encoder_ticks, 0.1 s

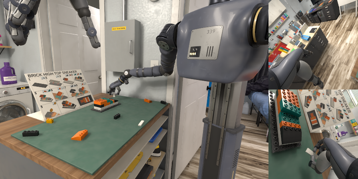R joints -50 34 62 80 70 -42 -44, 118 -771 55, -9 -29 -95, 92 -40 4, 3, tips 18 33 106, 18 60 107, 6 44 67, -10 41 60, -21 40 54. L joints 88 21 -65 91 54 -98 60, 606 54 399, 0 0 -100, -100 0 0, 96, tips 15 12 123, 21 -106 124, 4 -106 125, -13 -107 122, -28 -104 102. Torso joints 828. Base. Camera 651 353 371, -54 -82 -21, -84 54 2
1482,2434,2758,2960,2843,1575,1550,3,18,33,106,18,60,107,6,44,67,-10,41,60,-21,40,54,3053,2288,1305,3086,2664,936,2728,96,15,12,123,21,-106,124,4,-106,125,-13,-107,122,-28,-104,102,828,0,0,2048

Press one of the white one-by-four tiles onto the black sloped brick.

1482,2416,2779,2985,3034,1492,1251,0,18,36,105,19,57,106,6,45,67,-10,41,60,-21,40,54,3052,2288,1304,3087,2664,936,2728,96,15,12,123,21,-106,124,4,-106,125,-13,-107,122,-28,-104,102,828,0,0,2048
